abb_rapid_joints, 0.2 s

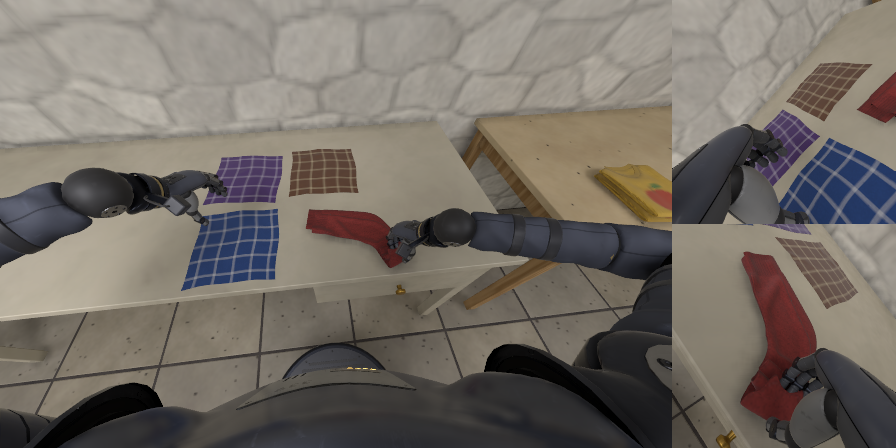R joints 60 66 -90 128 42 -58 51, 402 -212 828, -16 -7 -99, 91 38 -17, 33, tips 15 24 125, 21 74 125, 4 70 125, -13 70 122, -28 72 110. L joints 78 77 -85 126 55 -48 41, 497 262 972, 13 -5 -99, -93 34 -14, 69, tips 15 -4 124, 21 -89 125, 4 -89 125, -12 -89 122, -27 -90 109. Torso joints 694. Base. Head -5 55. Camera 122 -6 1395, 57 -5 -82, -9 -100 0
T_ROB_R: MoveAbsJ [59.9,66.0,-89.7,128.2,41.7,-57.8,50.9], vmax, fine, tool0;
T_ROB_R: g_MoveTo 32.7;
T_ROB_R: Set_thumb [15.1,24.1,124.7];
T_ROB_R: Set_index [21.0,73.9,124.7];
T_ROB_R: Set_middle [3.7,69.6,125.2];
T_ROB_R: Set_ring [-12.8,70.4,121.6];
T_ROB_R: Set_little [-27.6,72.0,109.7];
T_ROB_L: MoveAbsJ [77.6,76.9,-85.3,126.2,55.4,-48.0,41.3], vmax, fine, tool0;
T_ROB_L: g_MoveTo 69.4;
T_ROB_L: Set_thumb [15.0,-4.4,124.4];
T_ROB_L: Set_index [21.0,-88.7,125.1];
T_ROB_L: Set_middle [3.6,-89.0,125.2];
T_ROB_L: Set_ring [-12.5,-89.3,121.5];
T_ROB_L: Set_little [-27.1,-90.3,108.8];
Set_torso [693.9];
Set_base [0.0,0.0,0.0];
Set_head [-5.0,55.0];

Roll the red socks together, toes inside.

T_ROB_R: MoveAbsJ [54.7,69.8,-89.4,131.1,29.1,-51.3,56.7], vmax, fine, tool0;
T_ROB_R: g_MoveTo 38.6;
T_ROB_R: Set_thumb [15.1,22.1,124.7];
T_ROB_R: Set_index [21.0,76.9,124.7];
T_ROB_R: Set_middle [3.7,71.6,125.2];
T_ROB_R: Set_ring [-12.8,71.4,121.6];
T_ROB_R: Set_little [-27.7,74.0,109.7];
T_ROB_L: MoveAbsJ [77.6,76.9,-85.2,126.2,55.3,-48.1,41.4], vmax, fine, tool0;
T_ROB_L: g_MoveTo 69.6;
T_ROB_L: Set_thumb [15.0,-4.1,124.4];
T_ROB_L: Set_index [21.0,-88.3,125.1];
T_ROB_L: Set_middle [3.7,-89.2,125.2];
T_ROB_L: Set_ring [-12.4,-89.5,121.6];
T_ROB_L: Set_little [-27.1,-91.1,108.8];
